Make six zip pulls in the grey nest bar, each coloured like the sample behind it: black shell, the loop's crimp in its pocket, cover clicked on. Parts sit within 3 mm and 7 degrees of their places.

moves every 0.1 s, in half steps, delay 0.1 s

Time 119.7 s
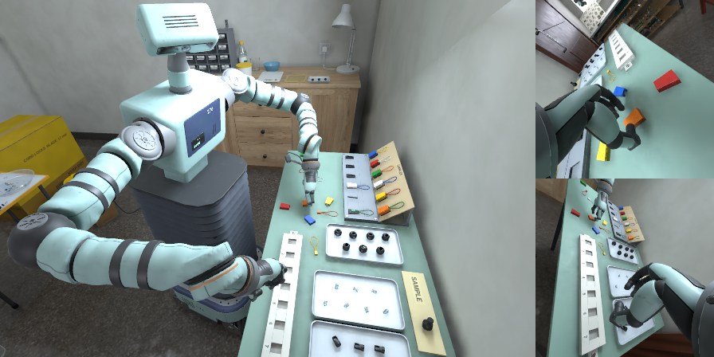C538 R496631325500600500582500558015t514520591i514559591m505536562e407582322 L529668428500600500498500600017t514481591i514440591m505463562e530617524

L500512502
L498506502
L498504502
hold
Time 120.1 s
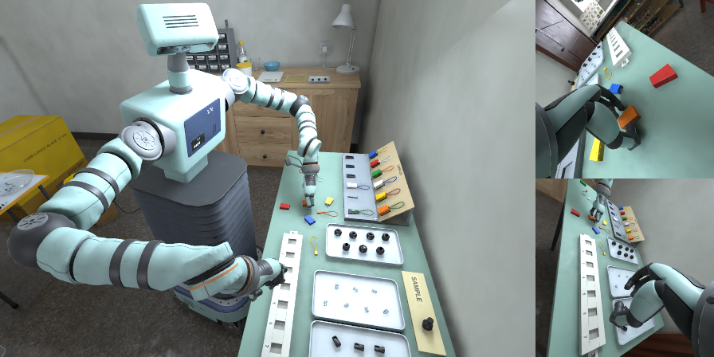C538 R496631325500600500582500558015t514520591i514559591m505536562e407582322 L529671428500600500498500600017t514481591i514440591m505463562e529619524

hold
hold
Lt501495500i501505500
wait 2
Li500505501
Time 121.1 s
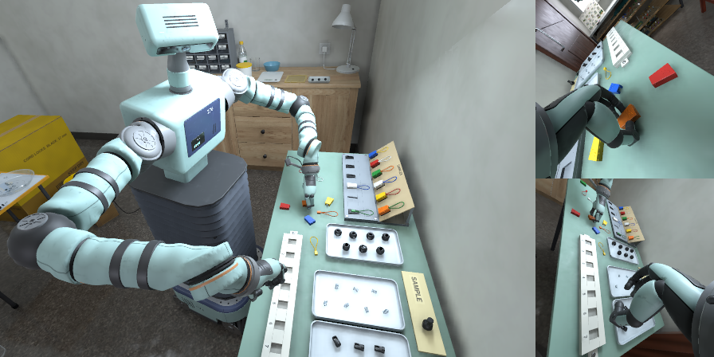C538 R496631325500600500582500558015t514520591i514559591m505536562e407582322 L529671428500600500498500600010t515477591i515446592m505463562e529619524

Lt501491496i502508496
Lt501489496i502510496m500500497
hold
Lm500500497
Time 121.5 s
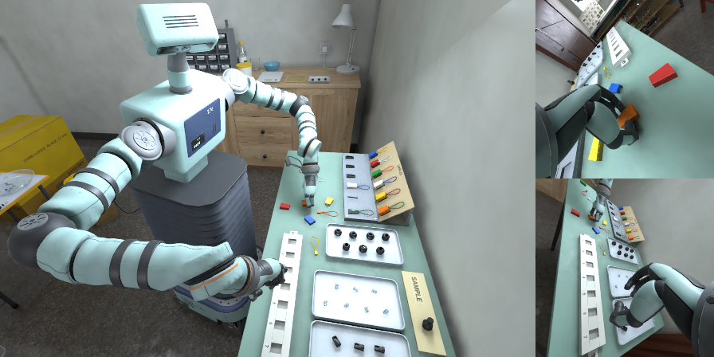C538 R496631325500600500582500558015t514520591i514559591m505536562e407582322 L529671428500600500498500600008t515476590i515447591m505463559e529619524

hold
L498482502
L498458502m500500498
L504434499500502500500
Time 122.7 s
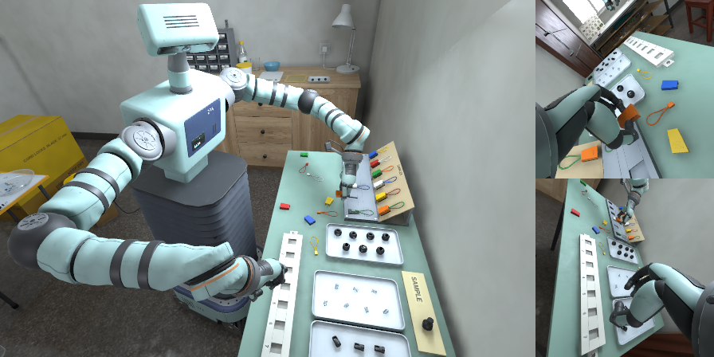C538 R496631324500600500582500558015t514520591i514559591m505536562e407582322 L558653416488599501512501599008t515476590i515447591m505462553e537607507

L555528479499508504500
L533534490500506502500
L510532498
L498522502500502500500
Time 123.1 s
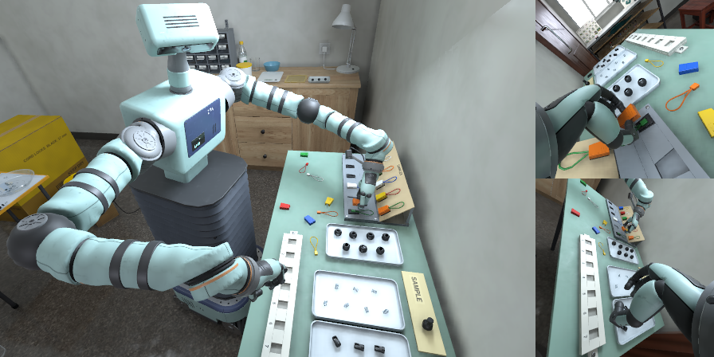C538 R496631324500600500582500558015t514520591i514559591m505536562e407582322 L569659411484599501518502598008t515476590i515447591m505462553e535608489

hold
L499500504
hold
hold
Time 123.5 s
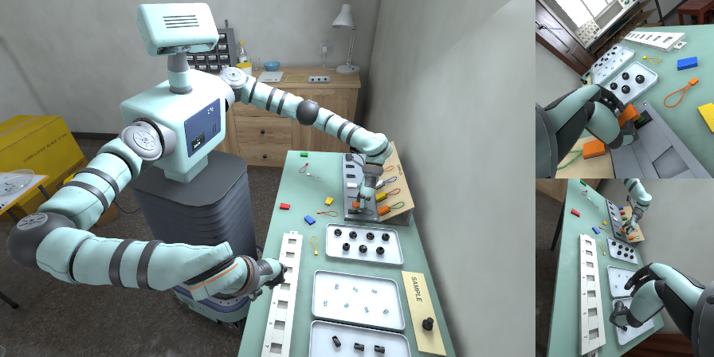C538 R496631325500600500582500558015t514520591i514559591m505536562e407582322 L569661411484599501518502598008t515476590i515447591m505462553e534609487

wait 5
L497496505
hold
hold
hold
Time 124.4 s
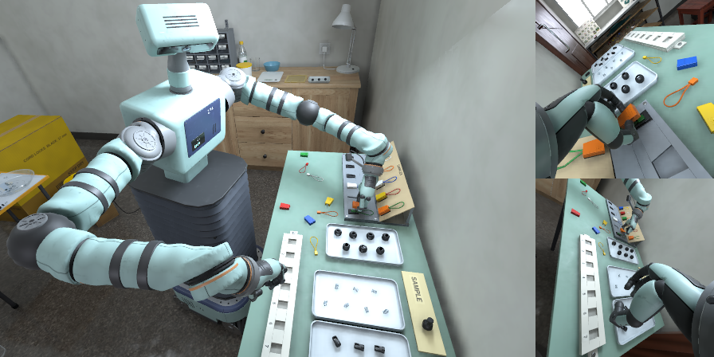C538 R496631324500600500582500558015t514520591i514559591m505536562e407582322 L569661412484599501518502598008t515476590i515447591m505462553e534610487

L494504503500498500500t502490496
L491512504498498500500
L493514503498498500500
L495514505498496500500
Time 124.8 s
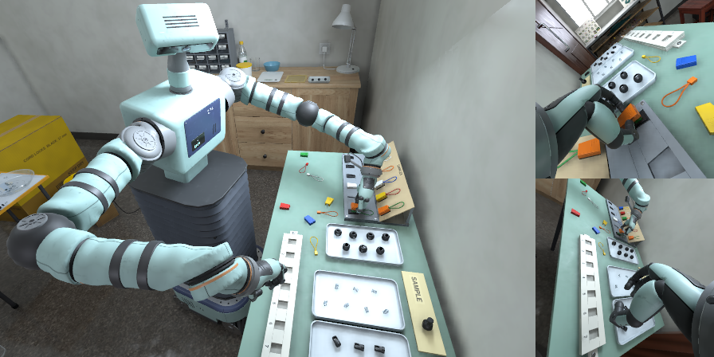C538 R496631324500600500582500558015t514520591i514559591m505536562e407582322 L568663412484599500517503598009t515476590i515447591m505462553e534611488

L497512505
L498508502
L498506502
L496504503
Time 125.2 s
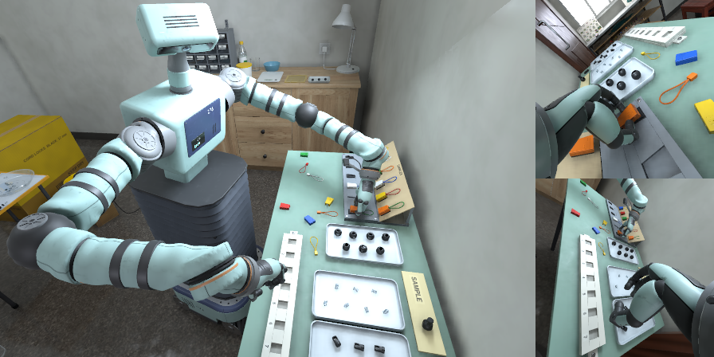C538 R496631325500600500582500558015t514520591i514559591m505536562e407582322 L568666412484599500516503599009t515476590i515447591m505462553e533613488

L494500503
L493498505
L491496506
L491496504
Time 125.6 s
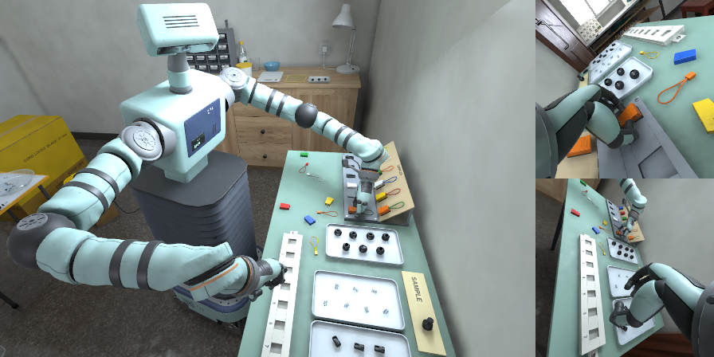C538 R496631324500600500582500558015t514520591i514559591m505536562e407582322 L567667412484599500516503599008t515476590i515447591m505462553e533613489

L494502503
L496506503
L496506503
hold
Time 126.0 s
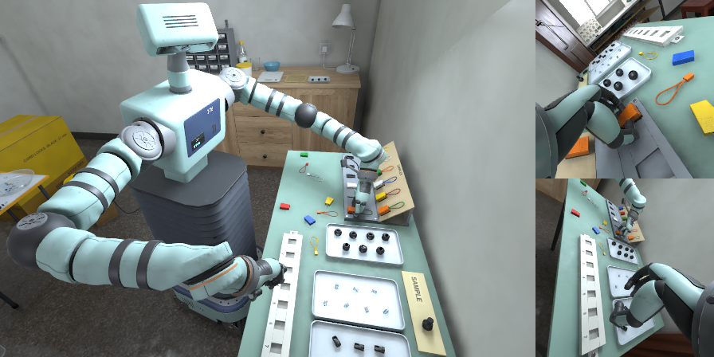C538 R496631325501600500582500558015t514520591i514559591m505536562e407582322 L566667412484599499516503599008t516476590i515447591m505462553e533614490

hold
hold
Lt500495499i500506498
Lt499500500i500501500
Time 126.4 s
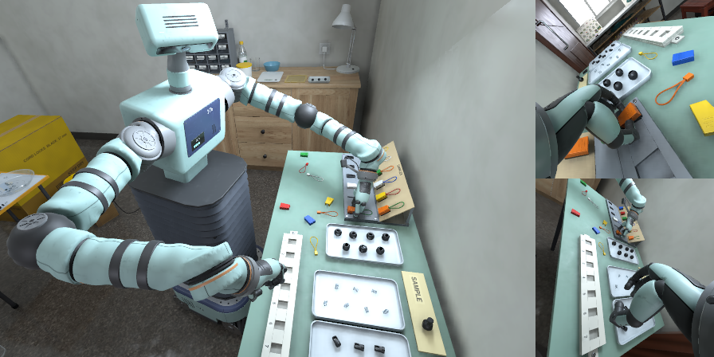C538 R496631325500600500582500558015t514520591i514559591m505536562e407582322 L566667412484599499516503599008t516476590i515447591m505462553e533614489

Lt500501500i500499500
Lt500502500i500498500
Lt500503500i500498500
Lt500504500i500497500
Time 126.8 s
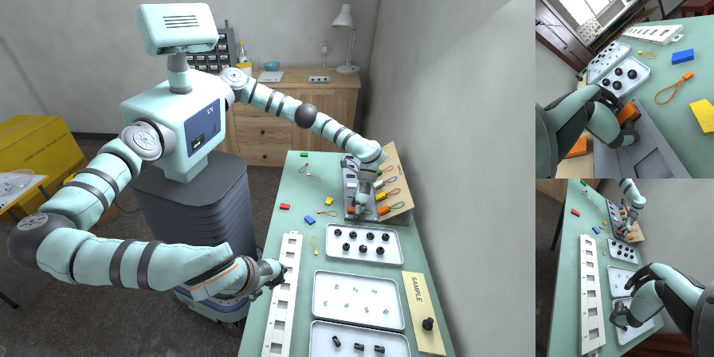C538 R496631324500600500582500558015t514520591i514559591m505536562e407582322 L566668412483599500516503599011t515477590i515445591m505462553e533614489

Lt499505501i500495500m500501503
Lt498505501i499496500m500500505
Lt498504501m500500505
Lm500500505
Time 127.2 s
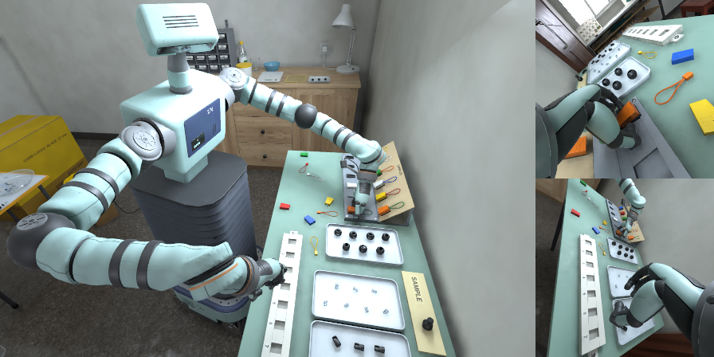C538 R496631325501600500582500558015t514520591i514559591m505536562e407582322 L566668412484599500516503599018t514482590i514441591m505463557e533614489

L501490504m500501504
L499476504t499501500m500501503
L498474502t500498500m500500502
L498484502
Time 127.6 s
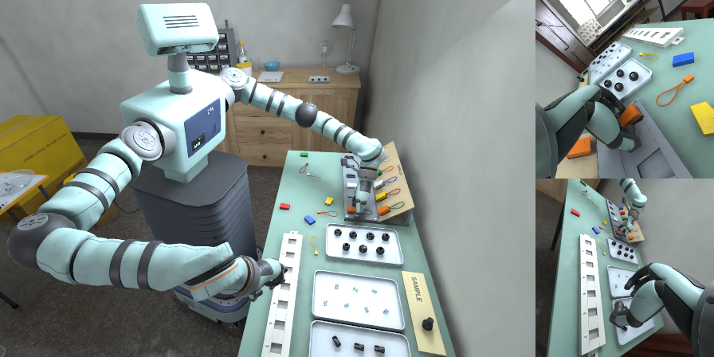C538 R496631324500600500582500558015t514520591i514559591m505536562e407582322 L566665412484599500516503599019t513484591i514441591m505464561e533613490

hold
hold
Lt500499500
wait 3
L494494503500502492500t501495500i501505500
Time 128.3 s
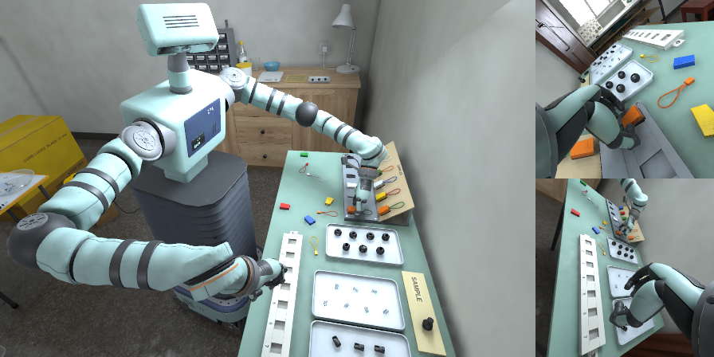C538 R496631325500600500582500558015t514520591i514559591m505536562e407582322 L566664412484599500516503599017t514481591i514441591m505463562e533613491

L494490503501504482500
L494488503500504478500
L494490503500502480500i500505500
L494494503500502488500t500498500
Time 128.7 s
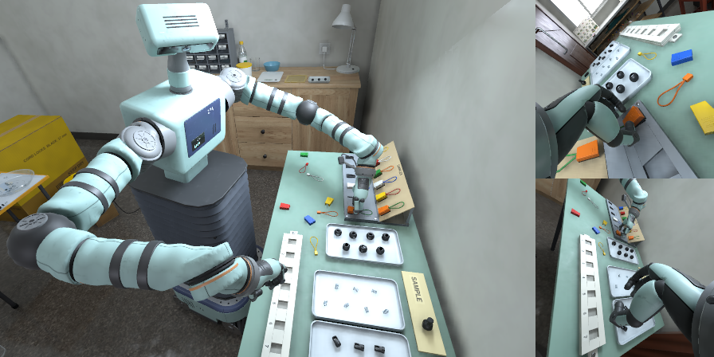C538 R496631324500600500582500558015t514520591i514559591m505536562e407582322 L566663412495600500518501598010t514477591i515445591m505463562e534612495

Lt500498500i500505500
Lt500497500i500505500
Lt500497500i500505500
L498496502t500497500i501505500
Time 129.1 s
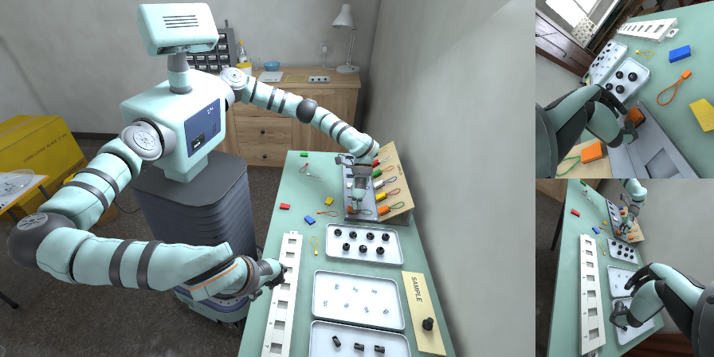C538 R496631324500600500582500558015t514520591i514559591m505536562e407582322 L566663412500600500519500598005t515474591i515450592m505463562e535612496

Lt500497500i501505500
Lt500496500i501505500
L498498502t500496500
L498502502t500496500
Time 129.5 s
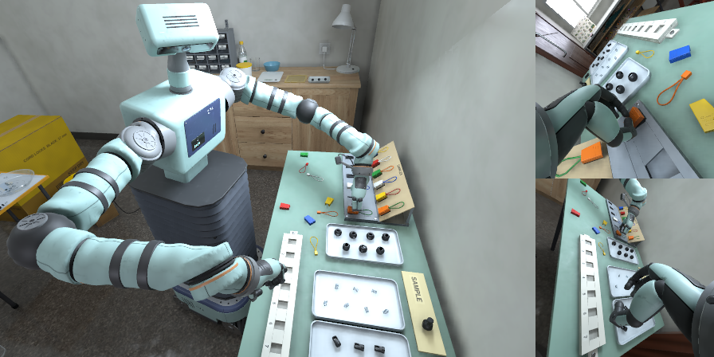C538 R496631325500600500582500558015t514520591i514559591m505536562e407582322 L566663412500600500519500598000t515471591i516456592m505463562e535612496

L498504502t500495500
L498504502t500495499
L498504502t500499499i500502499
Lt501494496i501507496m500500499
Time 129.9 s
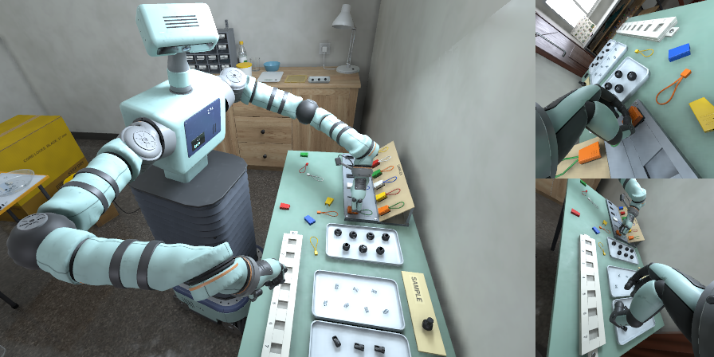C538 R496631324500600500582500558015t514520591i514559591m505536562e407582322 L566664412500600500519500598000t514467591i516457592m505463562e534613496

L499504504t503484489i503515488m500500497
L501502504t505477481i505520480
L503502504t505476481i506521480m500500497
L505502503m500500497
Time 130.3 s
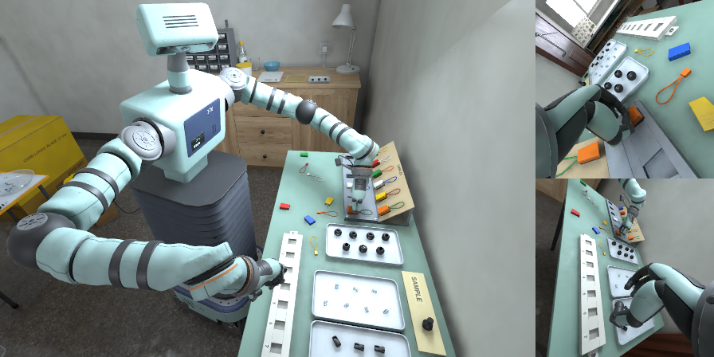C538 R496631324501600500582500558015t514520591i514559591m505536562e407582322 L566664412500600500519500598000t514466590i516459591m506463560e534613496

L505502503
L505502503i505520480m500500497
Lt504480485i504517484
L500494502t504481486i504516485m500500498
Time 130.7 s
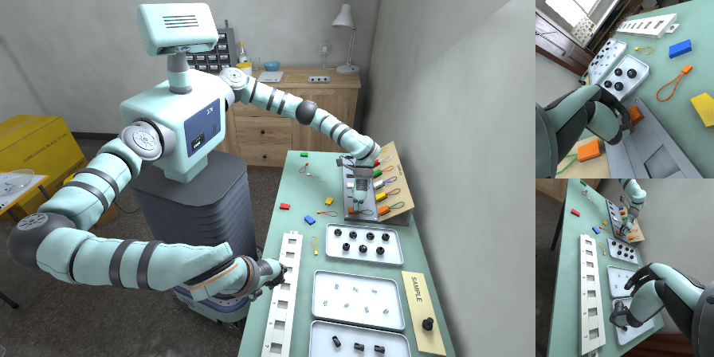C538 R496631324500600500582500558015t514520591i514559591m505536562e407582322 L567665412500600500519500598000t514465590i516459591m506463557e534613495

L498490502i504517485m500500498
L496488503t503483488i503515487m500500498
L494488503t503487490i503511490m500500498
L494490503t502491493i502508493m500500498
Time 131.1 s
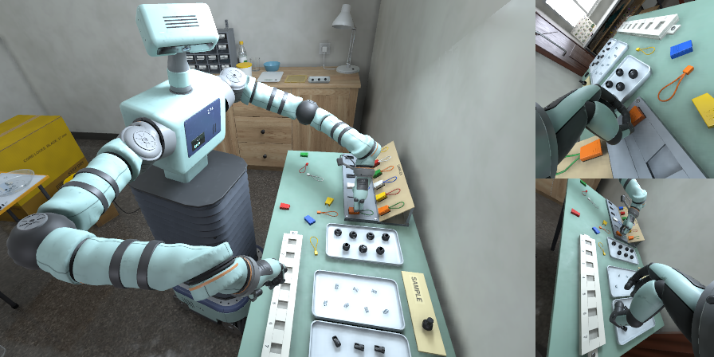C538 R496631325501600500582500558015t514520591i514559591m505536562e407582322 L567664412500600500519500598000t514465590i516459591m506463554e534613495

Lt502493495i502506495m500500498
Lt501497498i501502498m500500498
Lt500501499i500499500m500499499
Li501499500m500499502
Lm500500504
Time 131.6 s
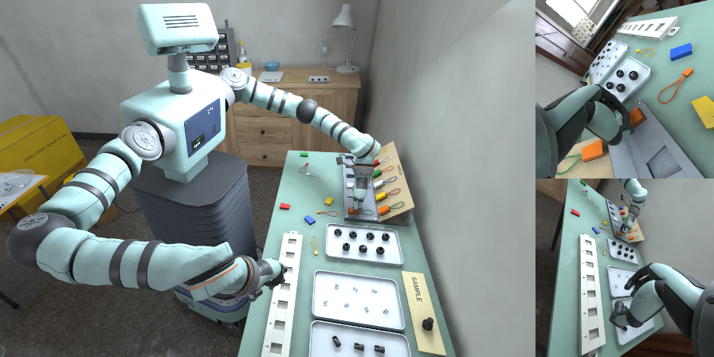C538 R496631324500600500582500558015t514520591i514559591m505536562e407582322 L567663412500600500519500598000t514466590i516457591m506463551e534612496

Lm500501504
Lt502490495i502509494m500501503
Lt504482487i504516486
Lt504480484i505518483m500499498
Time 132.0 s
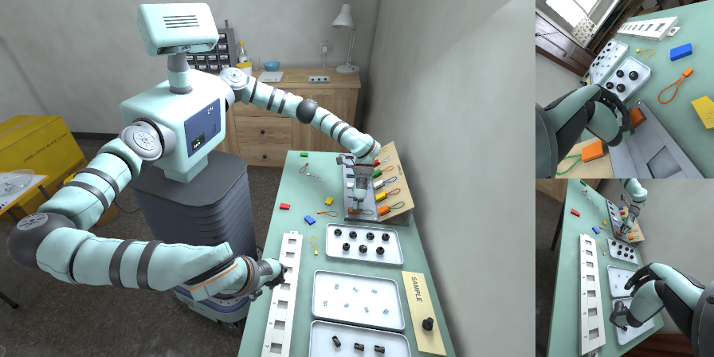C538 R496631325500600500582500558015t514520591i514559591m505536562e407582322 L567663412500600500519500598000t514466589i517458590m506463555e534612496

L498498502500500502500t503484488i504514488m500500498
L500498502502500508500t502488492i503510492m500500498
L500496502503500516500t502492495i503507495m500500498
L501496504504500520500t501497498i501502498m500500498
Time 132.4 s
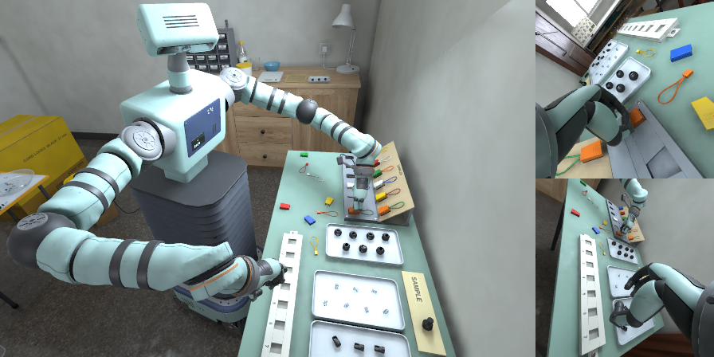C538 R496631325500600500582500558015t514520591i514559591m505536562e407582322 L567663412497600501519500598000t514466589i516458590m506463554e534612494

L500498502501500518500t501502500i501498501m500500498
L498502502502500512500m500499500
L499506504t500502500m500500502
L499506504t501496498i501504498m500500504
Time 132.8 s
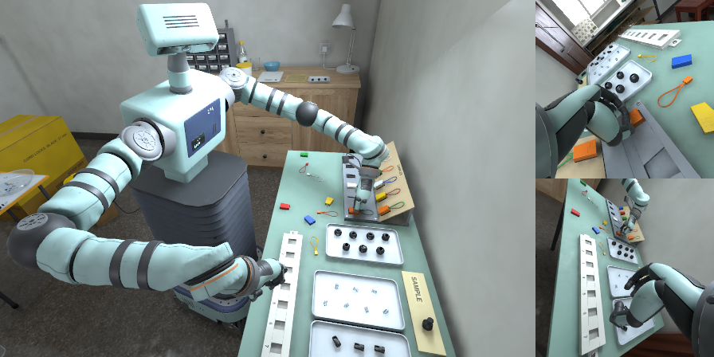C538 R496631324500600500582500558015t514520591i514559591m505536562e407582322 L567664412485599503519500598000t515467589i517456591m506463552e533611488

L496506503t502486491i502513490
L496512503t504479484i504519483
L498520502t503483487i503515486m500500498
L499528504t504482487i504516486
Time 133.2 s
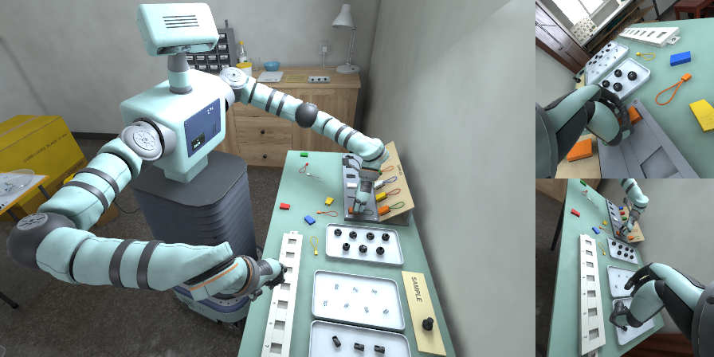C538 R496631325501600500582500558015t514520591i514559591m505536562e407582322 L567666412484599503519500598000t514466588i517458589m506463555e533612487

L501536506t505479484i505519483
L501536506t505478485i505519484m500499498
hold
hold
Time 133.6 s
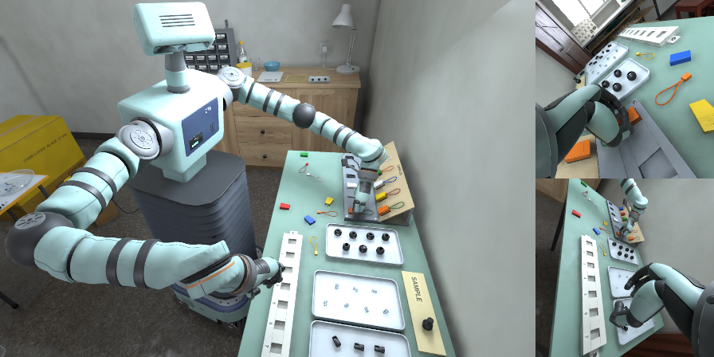C538 R495631325501600500582499558015t514520591i514559591m505536562e407582322 L566666412485599502519501598000t514466587i517458588m506462553e532613485

R506500499 L506502499500500500500t505477486i505520485
Lm500500501
Lt505477484i505520483
Lt505476483i505520481
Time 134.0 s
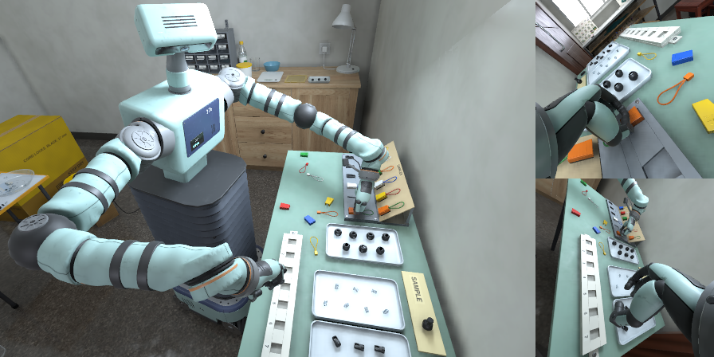C538 R496632324500600500582500558015t514520591i514559591m505536562e407583322 L567666411485599502519501598000t514466589i516459590m506462552e533613486

hold
L497506505
L497504505t506477482
L499502504t506478481i506520480
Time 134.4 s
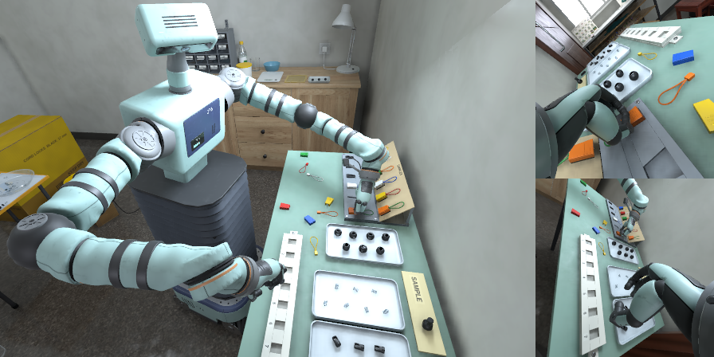C538 R496631324501600500582500558015t514520591i514559591m505536562e407582322 L567666411485599502519501598000t514465589i516458591m506462553e533613486

Li506519480
L497498505t506479481
Lt505479481i506518480
L499488504t505481483i505517482m500501500
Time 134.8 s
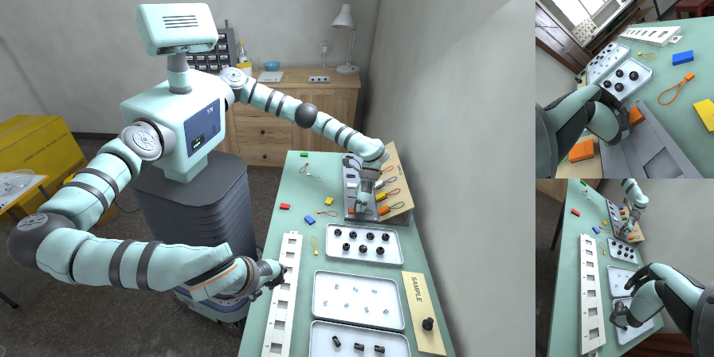C538 R496631324501600500582500558015t514520591i514559591m505536562e407582322 L567666411485599502519501598000t514465589i516458591m506462553e533613487

L499468504t503490492i503508492m500500502
L489448504498498498500t501505499i499493499m499501505
L471436508495498493500t501512502i499487501m499501505
L447444512492496491500t501512504
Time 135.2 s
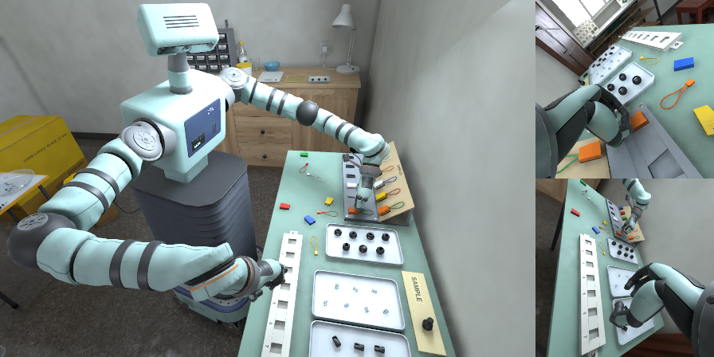C538 R496631324501600500582500558015t514520591i514559591m505536562e407582322 L566660411486599502519501598000t514465588i516457590m506462555e534611490

L422468519492496491500t500508502i499493502m500500502
R499498504 L410490519493496493500t500502500m500500505
L412504519493498493500m500500504e493510556
L428516516493498495500
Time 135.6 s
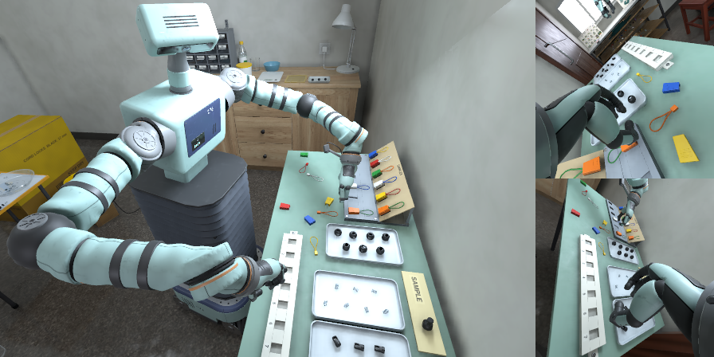C538 R496631325501600500582499558015t514520591i514559591m505536562e407582322 L552653414493600496516505599009t514476591i515446592m505463560e535611507

L453530511495498497500
L476536505497498496500
L491530504497500496500
L496520503
